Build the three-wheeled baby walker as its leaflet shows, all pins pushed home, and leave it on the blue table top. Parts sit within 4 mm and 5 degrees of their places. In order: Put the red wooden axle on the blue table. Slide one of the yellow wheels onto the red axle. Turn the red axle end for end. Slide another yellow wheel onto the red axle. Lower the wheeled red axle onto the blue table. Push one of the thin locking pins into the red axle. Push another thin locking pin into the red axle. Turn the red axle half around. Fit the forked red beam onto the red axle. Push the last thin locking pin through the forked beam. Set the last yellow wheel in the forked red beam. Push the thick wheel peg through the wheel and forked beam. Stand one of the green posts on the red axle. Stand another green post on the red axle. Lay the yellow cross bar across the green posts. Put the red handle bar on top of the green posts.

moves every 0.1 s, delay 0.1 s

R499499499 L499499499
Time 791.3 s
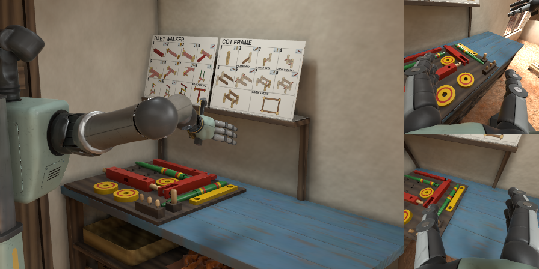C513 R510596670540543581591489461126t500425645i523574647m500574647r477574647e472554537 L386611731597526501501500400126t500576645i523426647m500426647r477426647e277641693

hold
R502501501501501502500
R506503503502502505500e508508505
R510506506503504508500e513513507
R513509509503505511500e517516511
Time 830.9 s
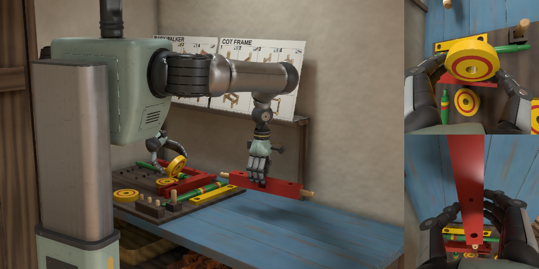C513 R556642699502600501444502417040t500471644i523528647m500528647r477528647e558543630 L474642741563575482434541437092t500556645i523448647m500446647r477422645e368553721

L540506489486499487500
L537508490486499488500
L534509491486499489500
L532508491487500489500
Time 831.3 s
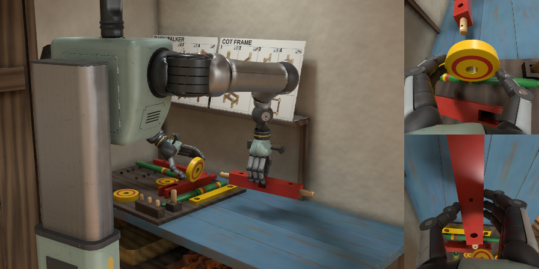C513 R556642699502600501444502417040t500471644i523528647m500528647r477528647e558543630 L492645736576557469442537427092t500556645i523448647m500446647r477422645e380564720

L529507489490500491500
L526505487493499494500
R499497498 L521501488496499497500
L515499490
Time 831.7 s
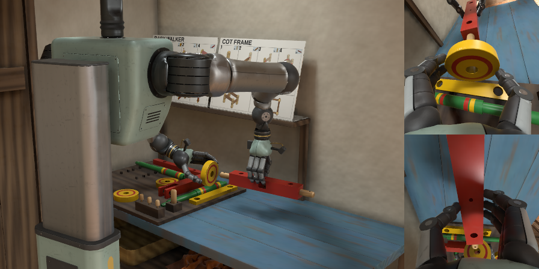C513 R556642699502600501444502417040t500471644i523528647m500528647r477528647e558543630 L505648732582541461447532421092t500556645i523448647m500446647r477422645e393574716

L508498494
L501499497
hold
hold
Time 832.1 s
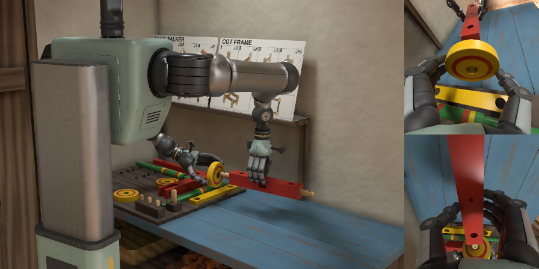C513 R556642698502600501444502417040t500471644i523528647m500528647r477528647e559542629 L510648729583540460447531421092t500556645i523448647m500446647r477422645e396576715

hold
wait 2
L498498498
hold
hold
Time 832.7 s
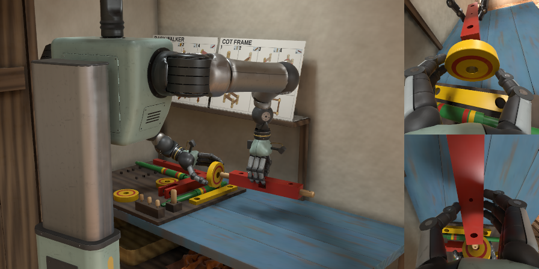C513 R556642698502600501444502417040t500471644i523528647m500528647r477528647e559542629 L509648729583540461447531421092t500556645i523448647m500446647r477422645e395576715

L499499499
hold
hold
L501498499500501499500
L502497499
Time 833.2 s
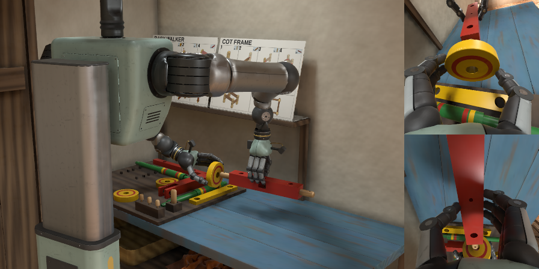C513 R556642698502600501444502417040t500471644i523528647m500528647r477528647e559542629 L509648729583540460447531421092t500556645i523448647m500446647r477422645e395576715

L503497499500501500500
L504497498500501500500
L504498497500501499500
L504498496
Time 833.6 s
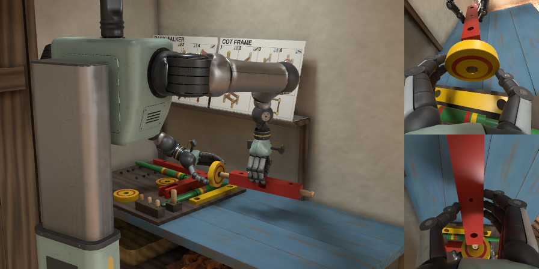C513 R556642698502600501444502417040t500471644i523528647m500528647r477528647e559542629 L511648729582539459446531422092t500556645i523448647m500446647r477422645e398576715

Rm500485496r500486496 L504498496
L504498496
L504499496
L504499496
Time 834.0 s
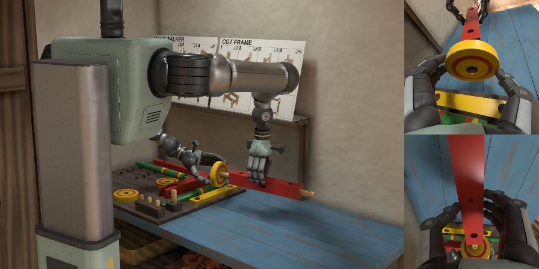C513 R556642698502600501444502417039t500471644i523528647m500528647r477528647e559542629 L513648728582539459446532422092t500556645i523448647m500446647r477422645e399576715

L504498495
L504498495
L504499496
L503499496
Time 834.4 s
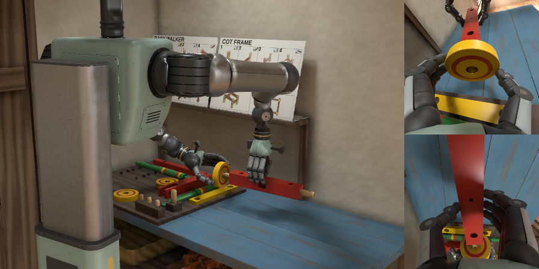C513 R556642698502600501444502417039t500471644i523528647m500528647r477528646e559542629 L516648726582539459446532422092t500556645i523448647m500446647r477422645e401577715

L503499496
L504499496
L504498496
L504498495
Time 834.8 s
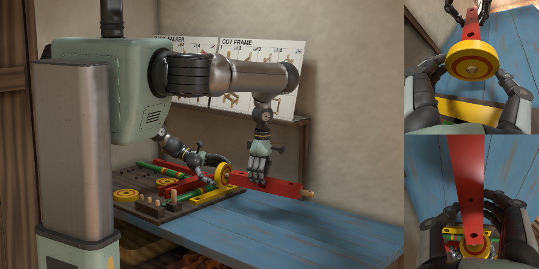C513 R556642698502600501444502417039t500471644i523528647m500528647r477528647e559542629 L518648725582539459446532422092t500556645i523448647m500446647r477422645e402577714

L504499495
L504499495
L504498496
L503498496
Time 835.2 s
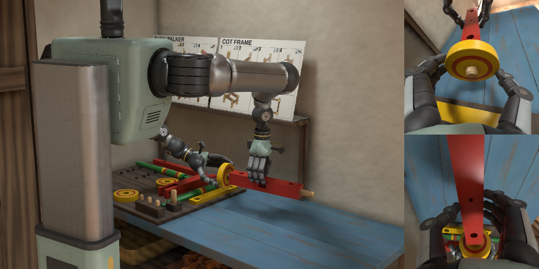C513 R556642698502600501444502417039t500471644i523528647m500528647r477528646e559542629 L520648723582539459446532422092t500556645i523448647m500446647r477422645e404577714

L503499496
L504499495
L504498495
L503498496
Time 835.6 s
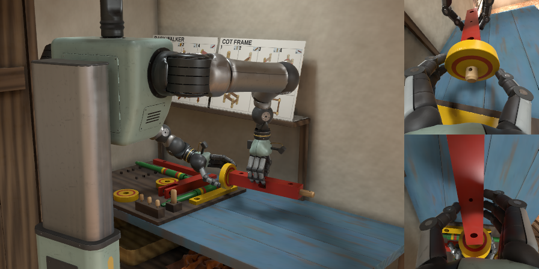C513 R556642698502600501444502417039t500471644i523528647m500528647r477528646e559542629 L522648722582539459446532422092t500556645i523448647m500446647r477422645e405578713

L502499497
L501499498
hold
L499498498
hold
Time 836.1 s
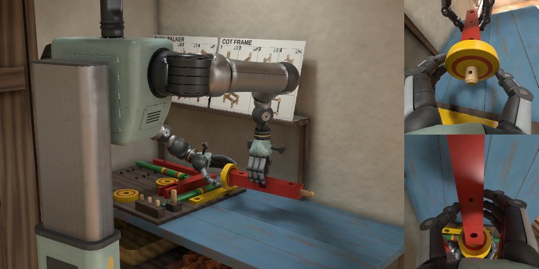C513 R556642698502600501444502417039t500471644i523528647m500528647r477528646e559542629 L523648721582539459446532422092t500556645i523448647m500446647r477422645e406578713

Lt500477499i500519499m500519500
Lt500490501i500508501m500508501
Lt500501500i500499500m500499500
hold
Li500499500m500499500
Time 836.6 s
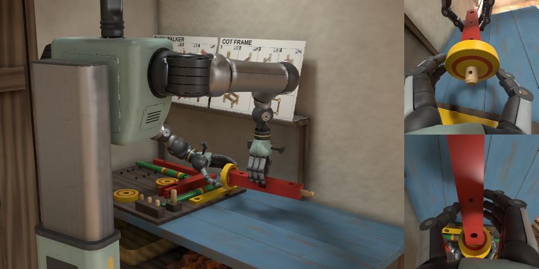C513 R556642698502600501444502417039t500471644i523528647m500528647r477528646e559542629 L523648721583539459446532422095t500557645i523447647m500444647r477422645e406578713

Lt500501500
L499499499t500502500i500498500m500498500
Lt500506500i500493500m500494500r500494497
Lt500510500i500489500m500491500r500487493
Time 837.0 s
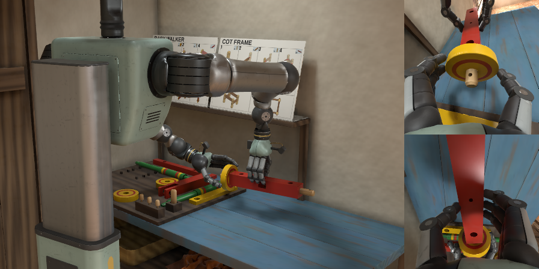C513 R556642698502600501444502417039t500471644i523528647m500528647r477528647e558542630 L523648721582539459446532422098t500559645i523445647m500443647r477422645e406578713

Lt500509500i500490500r500486492
Lt500505500r500487492
Lr500489492
Lr500491493
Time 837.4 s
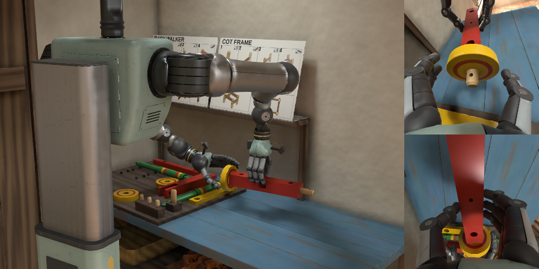C513 R556642698502600500444502417039t500471644i523528647m500528647r477528647e558543630 L523648721582539459446532422115t500568645i523435647m500435647r477407636e406578713

Lr500493495
hold
Lr500498498
hold
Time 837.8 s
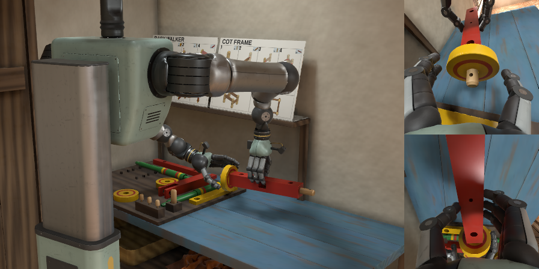C513 R556642698502600500444502417039t500471644i523528647m500528647r477528647e558543630 L523648721582539459446532422116t500568645i523434647m500435647r477398629e406578713

L492495502r500499499
L483491507r500498498e489492507
L476488510e483489510
L472486511r500496497
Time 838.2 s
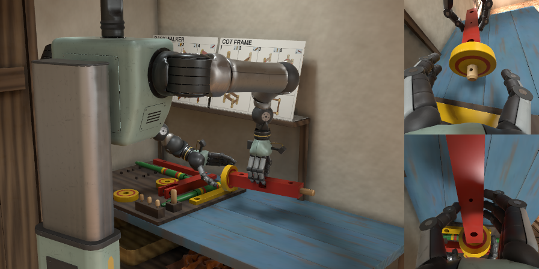C513 R556642698502600500444502417039t500471644i523528647m500528647r477528647e558543630 L518646723582539459446532422116t500568645i523434647m500435647r477400632e402576714

L471486511501501501500
L472485509504501502500r500497497
L474485506509500504500r500499499
L474486502513500506500
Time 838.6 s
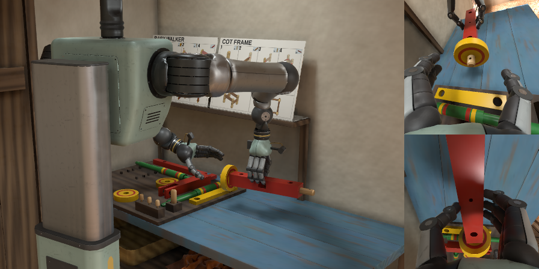C513 R556642698502600500444502417039t500471644i523528647m500528647r477528647e558543630 L506640729581543461445534424116t500568645i523434647m500435647r477397629e391571718

L474487500515501507500
L472488500516502508500
R500498499500502500500 L470491500517502509500
R500498499500504500500 L468494499516502510500
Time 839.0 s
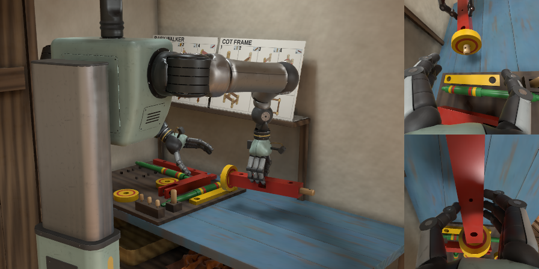C513 R556642698502600500444502417039t500471644i523528647m500528647r477528647e558543630 L495635730575559472440545434116t500568645i523434647m500435647r477397629e377561721

R500497499501509500500e497498504 L466495499516503510500e481478502
R501497500501515500500 L464497499516504510500e482478500
R502497500500518501500e496500505 L464499500515504510500
R502498499500519501500 L463502500515503511500
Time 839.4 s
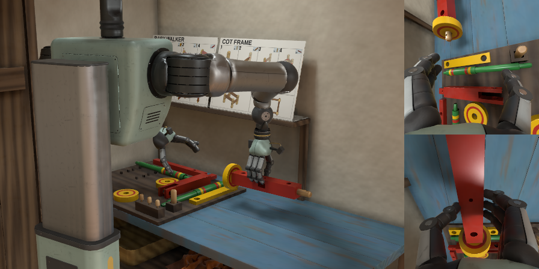C513 R556642699502600500431502428039t500471644i523528647m500528647r477528647e558542630 L479634730565575486430550449116t500568645i523434647m500435647r477397629e366551721

R502498500500519500500 L463503500515504512500
R501498500500519500500e495497507 L463504499515504512500
R501497500500519500500 L464505499514504512500
R502497500501519500500 L463507499513505512500
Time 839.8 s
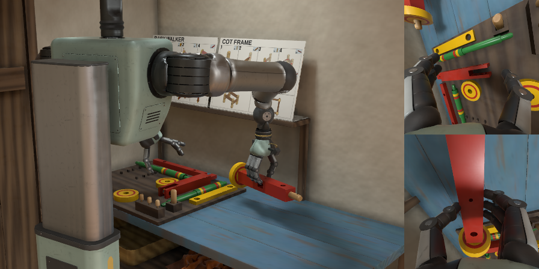C513 R557642699502600499413501451039t500471644i523528647m500528647r477528647e557542631 L463636731550586501420547464116t500568645i523434647m500435647r477397629e358546719

R502499499500519500500 L464508500513505513500
R502498500500519500500e495496507 L464509499513505514500
R501497501500519500500 L465511499512505514500
R502496500501518500500t500523493m500485495 L466513499512505514500
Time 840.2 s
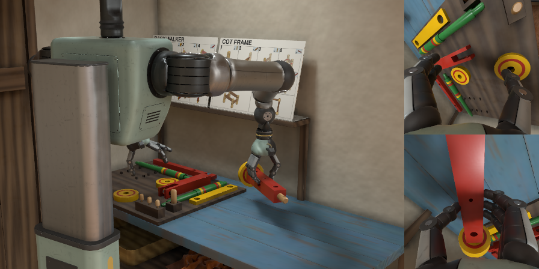C513 R558642700502600498402501479039t500471644i523528647m500528647r477528647e556542633 L446641732534593516409536479116t500568645i523434647m500435647r477397629e354543717

R501498499501518501500 L469514499512505514500e508500503
R502498499500519501500e496501505 L471515499511505515500
R503498499500519500500e496497505 L474517500510505515500
R502497499501519500500 L476519499510505515500
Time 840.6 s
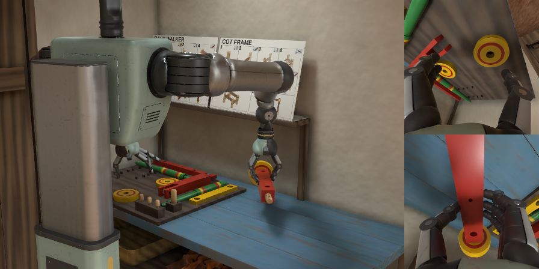C513 R559642700501600498400501508039t500470645i523527646m500527646r477527647e556542633 L432647733515594530402518492116t500568645i523434647m500435647r477397629e355543718

R501498497501519500500 L480521500509505513500
R502497497501519500500 L486523502506503510500
R502497497500519500500 L492522502503501506500
R502497497500519500500e498496503 L497518503
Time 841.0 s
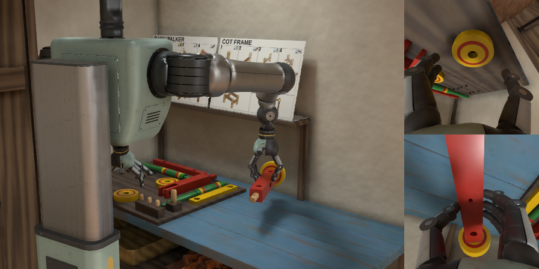C513 R560642700500600499407501536039t500470645i523527646m500527646r477527647e556543632 L424658734501592540400502499116t500568645i523434647m500435647r477397629e361548720

R501498497501519500500 L498511502
R502497497501518500500
R502497497501518500500
R502497498501519500500
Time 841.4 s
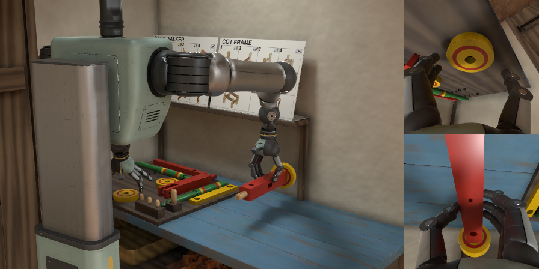C513 R561642699500600499421500561040t500470645i523527646m500527646r477527646e557543631 L423662735500592540400501499116t500568645i523434647m500435647r477397629e363551720

R501498497500519500500e499498502
R502498497500519500500
R501497498501519500500e500498501
R502497497501519500500
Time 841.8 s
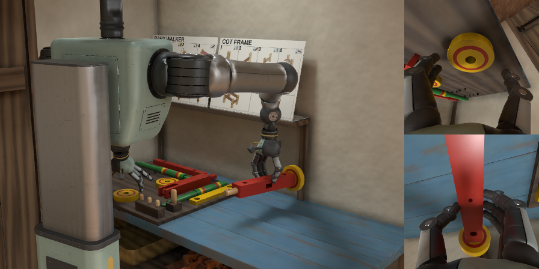C513 R562642699499600500442500582039t500470645i523527646m500527646r477527646e558543630 L424662735500592540400501499116t500568645i523434647m500435647r477397629e363551720

R501497496500518500500
R501498496500519500500
R500498497501519500500e501501501
R499498496501519500500 L500499499
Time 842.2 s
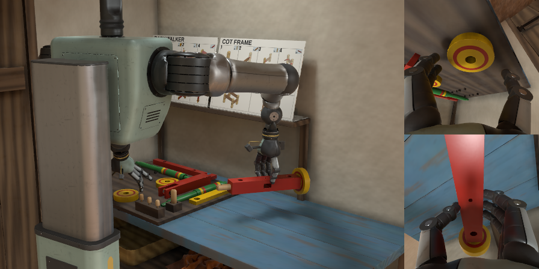C513 R562642698499600501468499595040t500470645i523527646m500527646r477527646e559544629 L424662735500592540400501499116t500568645i523434647m500435647r477397629e363550720

R499497496501519499500e502499501
R499497495500519500500
R500496497500519500500
R500497496500519500500
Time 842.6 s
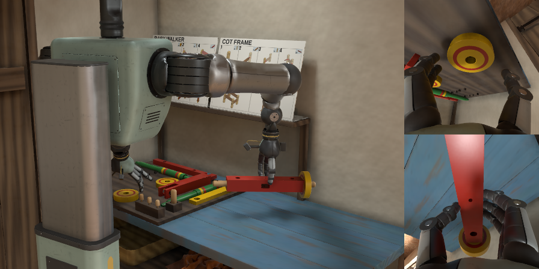C513 R562641697499600501497499600039t500470645i523527646m500527646r477527646e560543627 L424662735500592540400501499116t500568645i523434647m500435647r477397629e363551720

R499498496501518500500e501500501
R499498496501518500500e501496502
R500497496500519500500e500499501
R500498496500519500500e500503501
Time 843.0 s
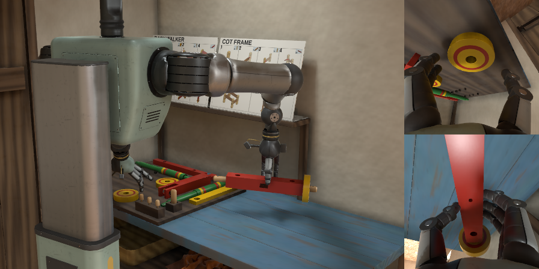C513 R562642696499600502526498597039t500470645i523527646m500527646r477527646e561543626 L424662735500592540400501499116t500568645i523434647m500435647r477397629e363551720

R500498497500518499500
R499497497500517499500
R499497496500514500500
R500497497501509500500e501499500
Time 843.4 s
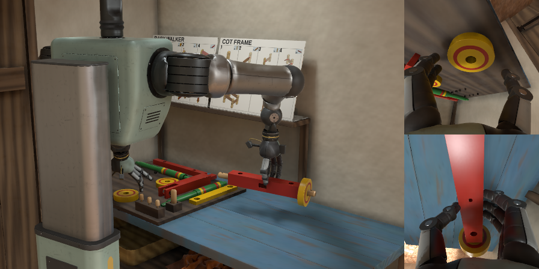C513 R562642695500600502551498586039t500470645i523527646m500527646r477527646e562545625 L424662735500592540400501499116t500568645i523434647m500435647r477397629e363551720

R499498498500504500500
hold
hold
hold
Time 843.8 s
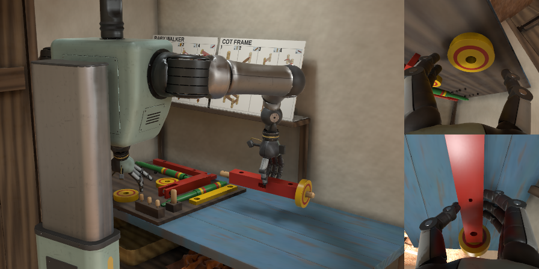C513 R562642695500600502556498583039t500470645i523527646m500527646r477527646e562544624 L424662735500592540400501499116t500568645i523434647m500435647r477397629e363551720

R500498498 L501505498500500501500
L502511498500500502500
L501513500e513504503
L500512502e509504501
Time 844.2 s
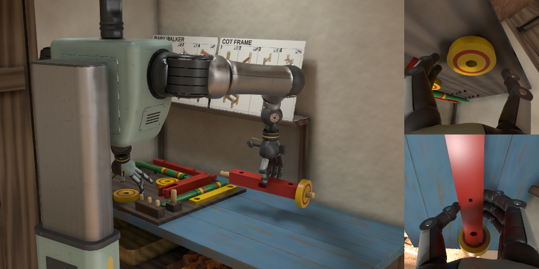C513 R562642695500600502556498583039t500470645i523527646m500527646r477527646e562544624 L424665735499592540400499499116t500568645i523434647m500435647r477397629e365553720

L500508502
L499505500
L499502499
hold
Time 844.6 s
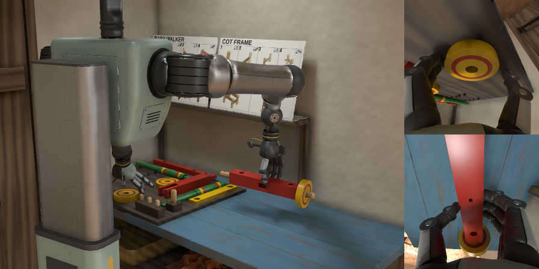C513 R562642695500600502555498583039t500470645i523527646m500527646r477527646e562544624 L424669736499592540400499499116t500568645i523434647m500435647r477397629e367554721

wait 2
Lt500496500i500503500m500503500
Lt500494500i500504500m500504500
Li500504500m500504500
Li500504500m500504500
Lt500498500i500504500m500504500
Lt500498500i500504500m500504500
Lt500497500i500504500m500504500
Lt500497500i500504500m500504500
